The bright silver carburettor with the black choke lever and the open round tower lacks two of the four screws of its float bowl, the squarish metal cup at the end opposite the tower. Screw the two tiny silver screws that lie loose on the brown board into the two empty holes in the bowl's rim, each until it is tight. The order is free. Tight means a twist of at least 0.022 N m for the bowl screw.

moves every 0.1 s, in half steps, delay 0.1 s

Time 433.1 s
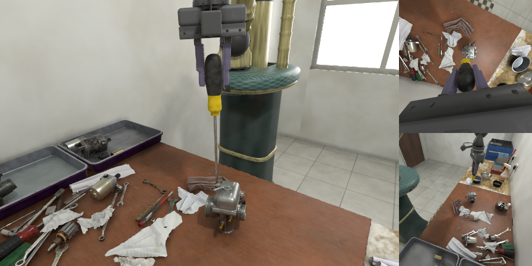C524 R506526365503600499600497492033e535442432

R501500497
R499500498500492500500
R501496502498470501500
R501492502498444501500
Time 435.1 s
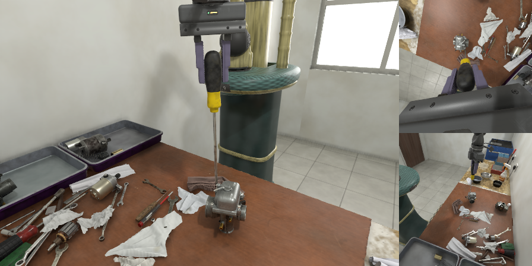C524 R505525366502600499401502487033e513439439

R500498504496386502500
R504496503496386502500
R500498500496386502500
R492502493498386501500
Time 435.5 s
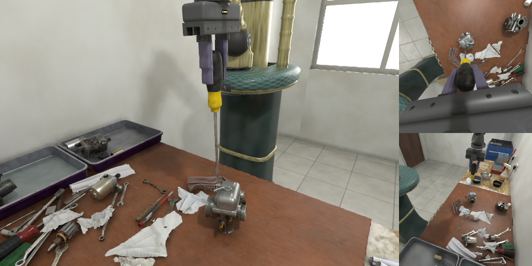C524 R506525366502600499446500416033e507440440

R494500496498388501500
R500498496498386501500
R504498498496386502500
R500500500496386500500
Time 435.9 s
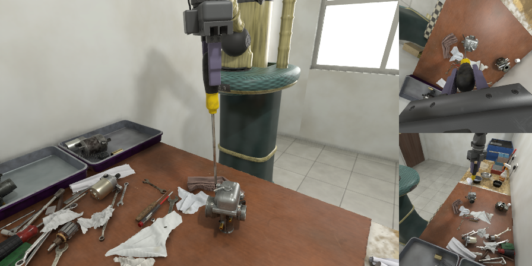C524 R505525365502600500529499404033e499444440

R499500498497386499500
R505498496498392501500
R507498501496414502500
R505498502498440501500
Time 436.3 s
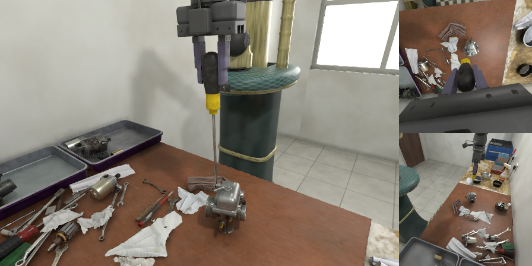C524 R505525364503600499590497457033e493447440

R500498500500470500500
hold
hold
hold
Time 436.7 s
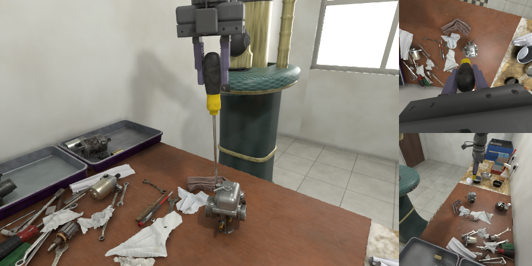C524 R505526364503600500597497475033e491449439

hold
R502500499
R505500497
R506498499
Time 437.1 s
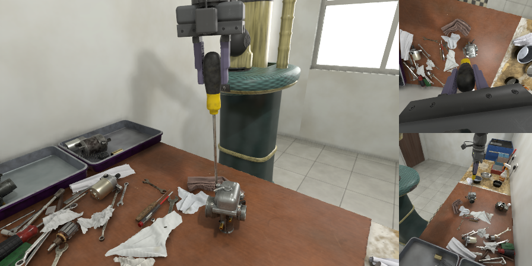C524 R505525364503600500597497475033e491449440

hold
R500498500
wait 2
R499500503
R497502504
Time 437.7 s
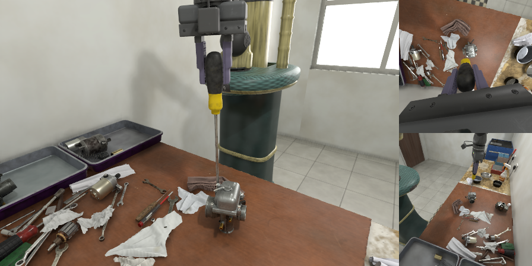C524 R506525364503600500597497475033e491449439

R498502505500510500500
R500502504500528500500
R500502504500546500500
R502500504502562499500
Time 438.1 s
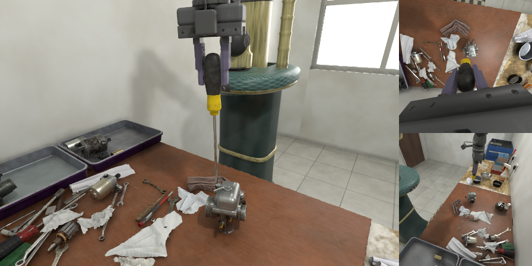C524 R505526364503600499594497465033e491448440

R501500502502570499500
R497502499502574499500
R494502501502574499500
R494502501502572499500
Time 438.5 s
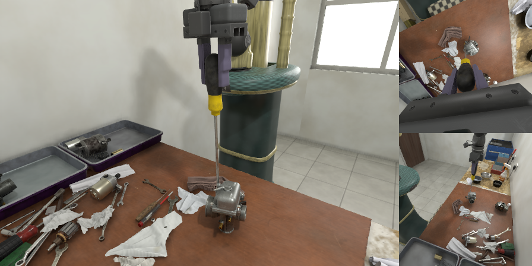C524 R506526365503600499565498424033e496445440

R495502503502574499500
R498500501503574501500
R500500500503572501500
R502500499503572501500
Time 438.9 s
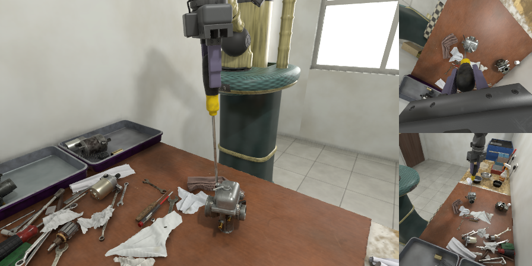C524 R505526365503600499514499401033e500443440

R504500505501574502500
R500500509500574500500
R500500504502572499500
R500500500504572498500
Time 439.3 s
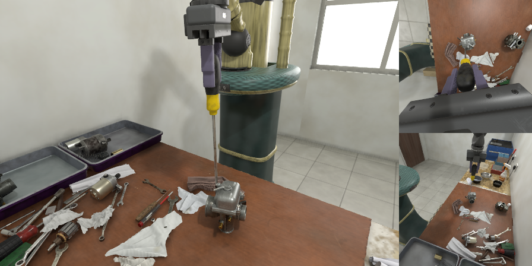C524 R505526366503600498459500409033e504441441

R502500499504572498500
R503500501502574499500
R504500500502572499500
R503500501502572499500
